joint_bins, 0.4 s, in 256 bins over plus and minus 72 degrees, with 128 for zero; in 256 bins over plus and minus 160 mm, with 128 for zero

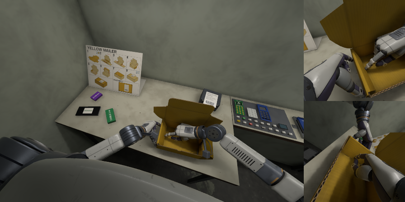R joints 31 40 -65 102 81 -43 -50, 399 -36 870, 1 21 -98, 4 98 21, 0, tips 33 78 95, 29 111 121, 5 40 64, -10 37 58, -22 37 55. L joints -9 30 -35 124 5 -55 61, 382 74 890, 3 -46 -89, -100 -7 1, 72, tips 14 13 123, 16 -104 124, 6 -44 74, -10 -40 66, -21 -39 60. Torso joints 829. Head 18 52. Camera 121 24 1533, 58 19 -79, 31 -95 0

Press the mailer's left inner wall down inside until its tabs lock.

128 125 127 127 124 129 132 0 128 128 128 128 127 129 128 128 128 128 128 128 128 128 128 129 127 127 125 129 129 128 190 129 127 128 128 128 128 128 128 128 128 128 128 128 128 128 128 128 128
